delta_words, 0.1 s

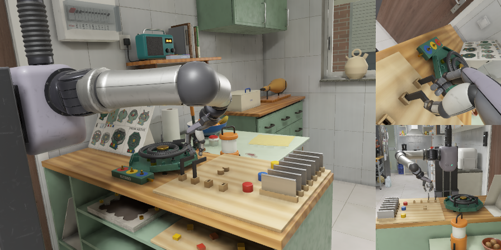R 6 276 903, 0 100 0, -77 1 64, 18, tips 13 24 105, 20 54 105, 6 54 105, -8 34 55. Base. Camera 390, -2 20 98, 100 8 0

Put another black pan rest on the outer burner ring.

R down 7 away 6 open 1t500500500i500500501m500500500r500500500 B500500500
